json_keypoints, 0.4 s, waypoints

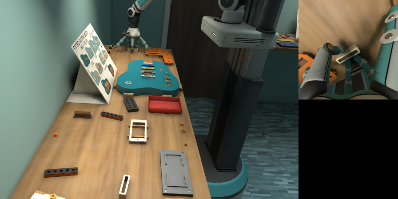R 534 -457 25, 0 0 -100, -10 -100 0, 34, tips 0 -25 146, 113 -37 129, 15 21 147, -14 20 146, -112 -36 129. Base. Camera 615 1317 600, -11 -87 -49, -99 9 7
{"arm": {"points": [533.7, -456.6, 145.4, 536.3, -430.1, 25.3, 531.2, -483.5, 25.4], "thumb": [0.0, -24.9, 146.5], "index": [112.8, -36.6, 129.0], "middle": [14.7, 20.6, 146.8], "ring": [-14.4, 19.5, 146.4], "little": [-112.4, -36.3, 129.0]}, "base": [0.0, 0.0, 0.000]}

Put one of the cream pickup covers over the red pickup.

{"arm": {"points": [533.6, -455.5, 146.0, 535.9, -431.7, 26.0, 531.3, -479.7, 26.1], "thumb": [0.0, -20.9, 146.4], "index": [112.0, -36.4, 129.4], "middle": [12.7, 16.6, 146.9], "ring": [-12.4, 16.5, 146.4], "little": [-112.3, -36.5, 128.9]}, "base": [0.0, -0.1, 0.000]}
